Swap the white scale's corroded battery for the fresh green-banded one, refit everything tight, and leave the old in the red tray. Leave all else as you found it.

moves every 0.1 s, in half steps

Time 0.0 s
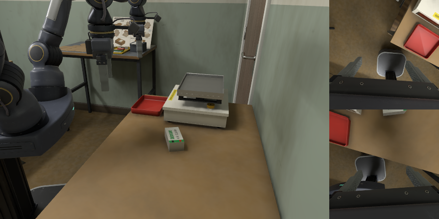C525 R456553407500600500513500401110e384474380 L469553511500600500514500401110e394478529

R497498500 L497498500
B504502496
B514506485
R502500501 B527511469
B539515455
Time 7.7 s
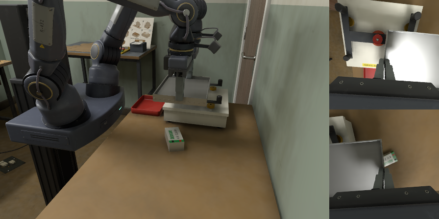C525 R507563399500600501477501403003e432479393 L519563450500600500477500403002e471482508

R444502423 L444504426
R446504424 L446506427
R446510424 L445512429
R446518427 L446518430
R446526427 L446526430
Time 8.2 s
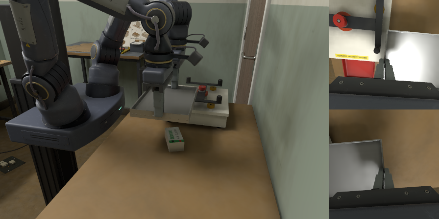C525 R494565380500600501477501403003e420477389 L506565431500600500477500403002e469484495

R447532428 L448534431
R449532430497500500500 L449536433
R449532430 L449534433
R449534430 L448534434
R451534431499500502500 L448536434
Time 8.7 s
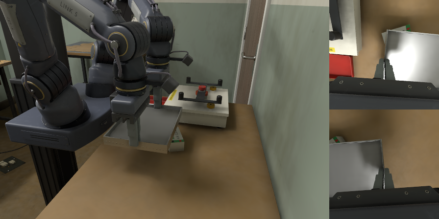C525 R480574361501600500477501403003e416478386 L492574412500600500477500403002e466489479

R451532431 L450534435
R449532430 L449534433
R449532430 L449534433
R451534431 L450536435
R452540435 L451542439
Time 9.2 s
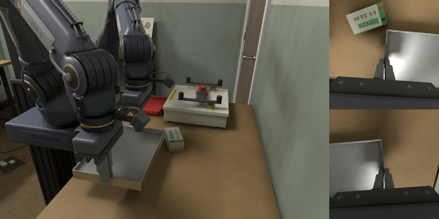C525 R465585340501600501477501403003e417480381 L478585391499600500477500403002e461499463

R460542444 L459544449
R475538467 L476542470
R489534485 L489538488
R497524497 L497526500
R500514500 L499516504
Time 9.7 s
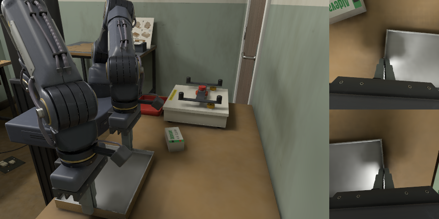C525 R459595331501600500477500403003e420484376 L472595383499600500477500403002e459508455

R500506503
hold
L501500506501500498500
hold
L501500506501500498519
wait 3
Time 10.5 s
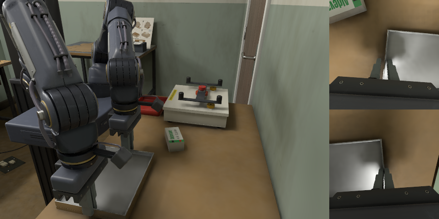C525 R459596331501600500477500403003e421484375 L472596383500600500477500403015e459508455

R502502501 L499500502
hold
R500502503500500500519 L499498502
L500484503
R502500504 L501470508
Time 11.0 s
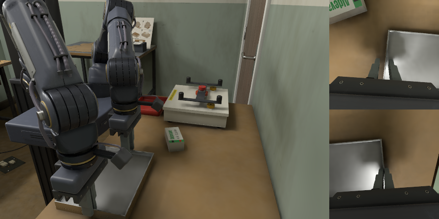C525 R459596331500600500477500403004e421484375 L472595383500600500477500403021e458508455

R502488504499504502500 L507464529
R505470512500508500524 L517464552
R517460532500520500500 L526470578e525448562
R531458554500534500500 L532476596
R546464579500544500500 L533480602
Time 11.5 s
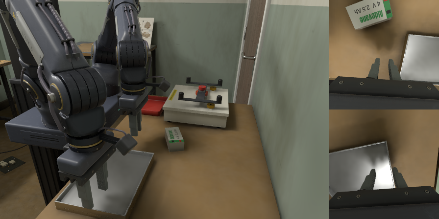C525 R462590335500600500466500406042e419481380 L476588396500600500477500403021e462495468

R556470595500552500500 L533482602
R563472606500556500500 L533482602
R563474606500558500500 L534482600
R562474608500558500500 L534482600
R562474608500558500500 L534482600
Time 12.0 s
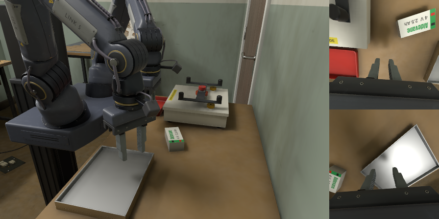C525 R480582364500600499422499438042e420478388 L487583426500600500477500403021e465484490

R563472609501558498500 L536482602
R565472607501558498500 L534484603
R565472607501558498500 L534488603
R562474608500558500500 L534494603
R563472609500558500500 L534498603
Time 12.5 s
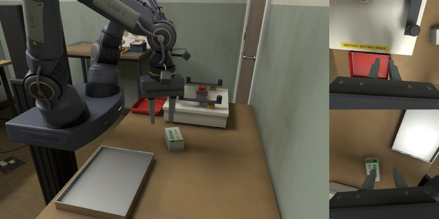C525 R497575393500600500401499487042e430477396 L496579454500600500477500403021e464478511

R563472606501558498500 L534498600
R563474606501558498500 L536498602
R562474605500558500500 L533500602
R565478607500558500500 L534500603
R566482609501558498500 L534498603
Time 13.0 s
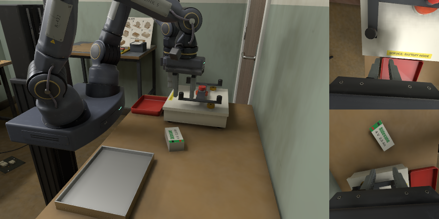C525 R513568419499600500406499535042e444479412 L505580478500600500477500403021e460476527

R565490607501558498500 L536498602
R562494605500556500500 L533498599
R557496598500552500500 L531498595
R549496582500546497500 L528498582
R536496558500532497500 L520498561
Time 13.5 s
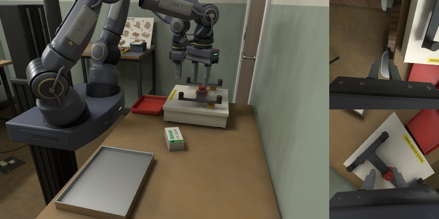C525 R531566450499600500439500579042e457488432 L515579508500600500477500403021e457477537

R521496535501520498500 L511500537
R509498515 L504498517
hold
hold
hold
hold
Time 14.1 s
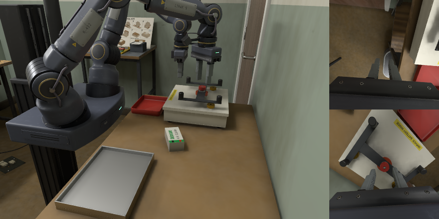C525 R534566455500600500446500584042e460491435 L517579513500600500477500403021e457477538

R497498500
L497500497
hold
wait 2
R497508497
R497520497 L498498499
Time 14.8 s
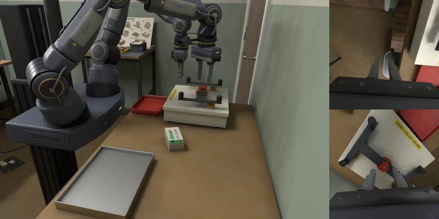C525 R534567455500600500446500584042e460491435 L517580513500600500477500403021e457477538

R497530497e509506495
R497534497
R497526497
R496516499
R496506499
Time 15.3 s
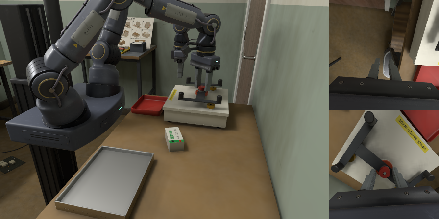C525 R534574454500600500446500584042e461492435 L517580513500600500477500403021e457477538

hold
hold
R498498499500500500460
R498498499500500500460
R498498499500500500460
R498498499500500500468
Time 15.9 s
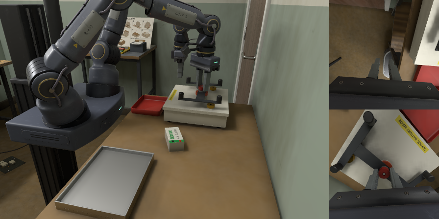C525 R534574455500600500446500584027e462493435 L517580513500600500477500403021e457477538

hold
hold
R498498499500476500500
R498498499500432500500
R497498497500400500500
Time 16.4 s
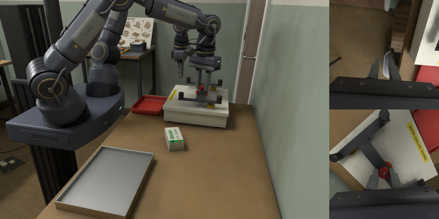C525 R534574455499600500421500561027e462493433 L517580513500600500477500403021e457477538

R497498497500390500500
R497498497500388500500
R498498499501388498500
R498498499501388498500
R498498499500388500500
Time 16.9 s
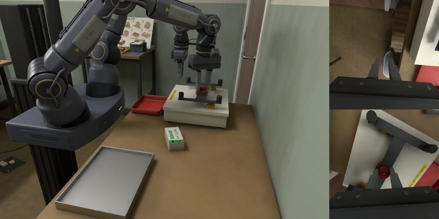C525 R534574455500600500407500462027e464494426 L517580513500600500477500403021e457477538

R498498499500388500500
R498498499500392500500
R498498499500388500500
R498498499500390500500e513514469
R498498499500388500500
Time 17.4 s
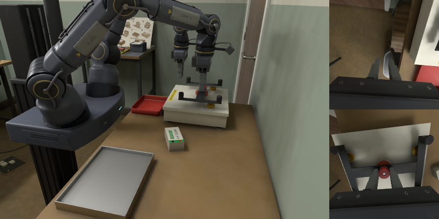C525 R534574455500600499485500401027e467496419 L517580513500600500477500403021e457477538

R497498497502388501500
R498498499502388501500
R498498499500390500500
R498498499500388500500
R498498499500388500500
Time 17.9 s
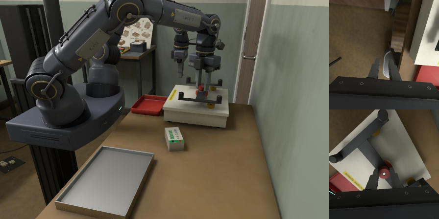C525 R534574455500600500578500438027e469499413 L517580513500600500477500403021e457477538

R498498499500388500500
R498498499500390500500
R498498499500390500500
R498498499500390500500
R498498499500388500500
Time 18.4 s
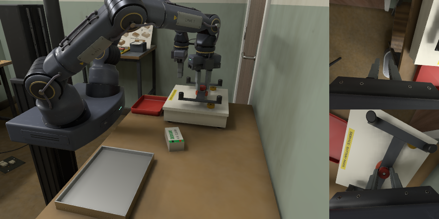C525 R534574455500600500593500536027e471503409 L517580513500600500477500403021e457477538

R498498499500390500500e514524480
R497498497500390500500
R497498497500390500500
R498498499500412500510
R498498499500456500500
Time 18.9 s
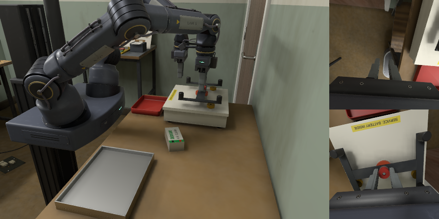C525 R534574455500600500529500596027e474507404 L517580513500600500477500403021e457477538

R498498499500486500500
hold
hold
hold
hold
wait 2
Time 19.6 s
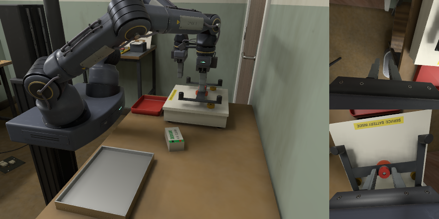C525 R534574455500600500527500596037e474508404 L517580513500600500477500403021e457477538

R497498497500546500500
R497498497500592500500
R497498500500610500500
R499498502500608500500
R498498499500612500500 L498498499
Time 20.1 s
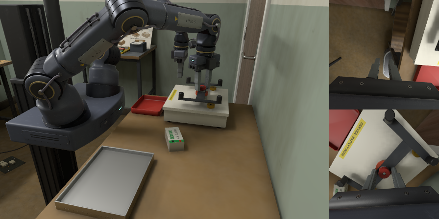C525 R534574455500600500585500552037e472504408 L517580513500600500477500403021e457477538

R498498499500610500500e495490512
R497500497500614500500
R498500499500612500500
R497498500500612500500
R497496500500612500500
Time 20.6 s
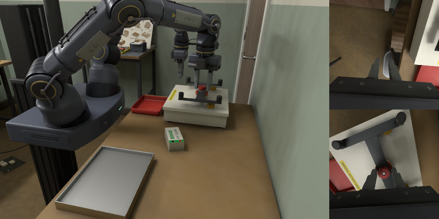C525 R534574454500600500588500452037e470500412 L517580513500600500477500403021e457477538

R498498499500610500500
R498498499500610500500
R498498499500612500500
R496498499500610500500
R498498499500612500500
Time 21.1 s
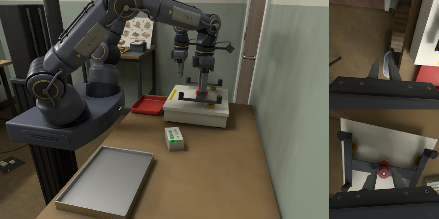C525 R534574454500600500493500400037e467496418 L517580513500600500477500403021e457477538

R498500499500614500500e495496519
R497500500500610500500
R496498499500608500500
R497498497500612500500
R498498499500612500500
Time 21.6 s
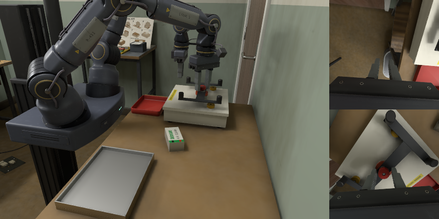C525 R534574454500600500410500456037e465494424 L517580513500600500477500403021e457477538

R497498500500612500500
R497498500500612500500
R498500499500610500500
R498500499498610499500
R497498497498612499500
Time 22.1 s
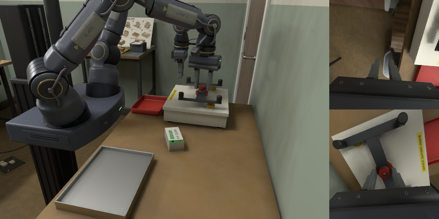C525 R534574455500600500417500556037e462493432 L517580513500600500477500403021e457477538

R496498499500602500463
R498498499500564500500e501502508
R498498499500526500500
hold
hold
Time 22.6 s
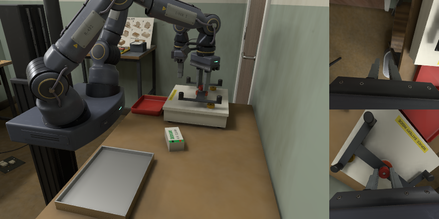C525 R534574455500600500446500584027e462493435 L517580513500600500477500403021e457477538

hold
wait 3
R497500497500454500500
R497500497500408500500
R497500497500392500500
R497500497500390500500
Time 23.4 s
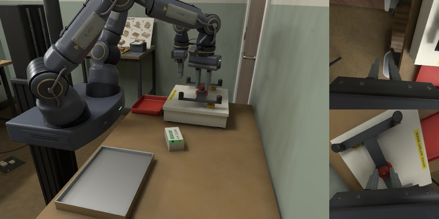C525 R534574455500600500410500544027e463493431 L517580513500600500477500403021e457477538

R497500497500388500500
R497500497500390500500
R497500497500390500500
R497500497500390500500
R498500499502390501500
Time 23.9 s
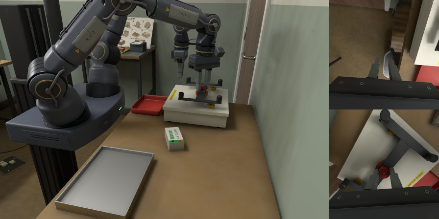C525 R534574455500600499416500445027e465494424 L517580513500600500477500403021e457477538

R498500499502386501500
R498498499500386500500
R500498497500388500500
R498498499500388500500
R498498499500388500500e513516472
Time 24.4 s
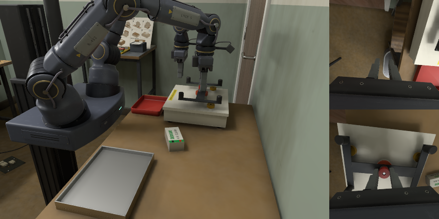C525 R534574455500600500506500400027e467496418 L517580513500600500477500403021e457477538

R498498499500388500500
R498498499500390500500
R498498499500390500500
R498498499500388500500
R498498499500388500500
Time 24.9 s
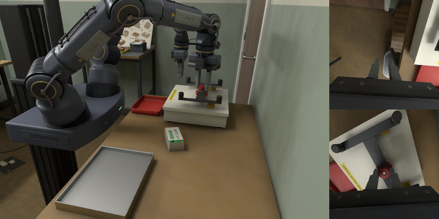C525 R534574455500600500589500455027e470500412 L517580513500600500477500403021e457477538

R498498499500390500500
R498498499500388500500
R498498499500388500500
R498498499500390500500
R498498499500388500500e512522482
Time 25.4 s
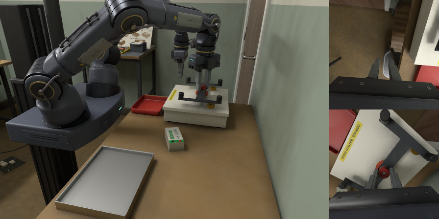C525 R534574455500600500584500555027e472504407 L517580513500600500477500403021e457477538

R498498499500390500500
R497498497500396500510
R497498497500434500500
R497498497500476500500
R497500500500494500500
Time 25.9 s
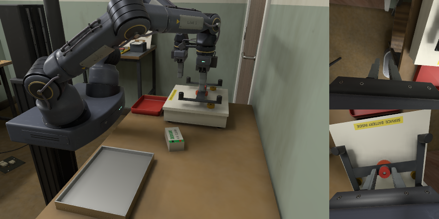C525 R534574454500600500528500596037e474507404 L517580513500600500477500403021e457477538

R497500500
hold
hold
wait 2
R497498500500546500500
R498498499500592500500
